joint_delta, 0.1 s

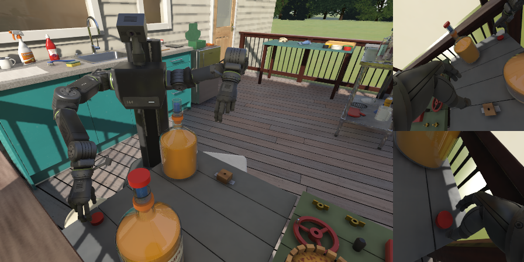R joints 94 11 -117 52 -98 43 -132, 714 -72 53, 0 0 -100, 100 9 0, 56, tips 13 5 105, 20 74 106, 6 74 105, -8 34 56, -18 33 50. L joints 137 67 -117 87 109 -71 -2, 534 376 315, -3 -2 -100, -94 35 2, 52, tips 13 -7 105, 20 -71 106, 6 -71 105, -8 -34 55, -18 -33 50. Torso joints 543. Base. Camera 1178 267 637, -86 3 -51, 3 100 1

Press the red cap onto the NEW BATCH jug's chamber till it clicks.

R462468499444498481490496t500502500i500497500m500496500r500500500l500500500 L500500500500500500501501t500500500i500500500m500500500r500500500l500500499 B500500500
